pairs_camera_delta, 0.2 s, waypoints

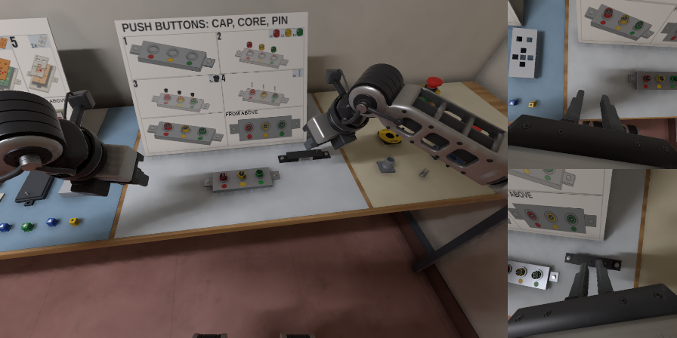R 139 -61 552, -21 27 94, 89 -35 30, 15. L -225 19 437, 3 27 96, 100 6 -5, 31. Base. Head 0 50. Camera 445, 0 -64 -77

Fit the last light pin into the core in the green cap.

R: position x=+20 y=+3 z=+14 rotation rx=+0.1 ry=+0.8 rz=+1.1 | L: position x=+0 y=+0 z=+0 | base forward=+0 left=+0 turn_left=+0.0
